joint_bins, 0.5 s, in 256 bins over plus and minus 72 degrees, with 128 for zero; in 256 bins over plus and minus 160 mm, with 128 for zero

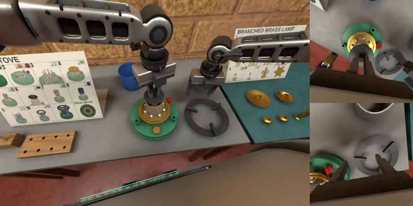R joints 91 65 -109 114 -97 73 67, 385 -285 112, 0 0 -100, -29 -96 0, 81. L joints 99 1 -99 93 98 -81 103, 363 -77 205, 1 1 -100, 22 -98 0, 15. Torso joints 439. Base. Head -14 55. Camera 110 -17 521, 55 -14 -82, -24 -97 0

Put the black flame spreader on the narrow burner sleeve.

128 128 128 128 128 128 128 189 125 127 125 128 124 131 128 16 128 128 128 128 128 128
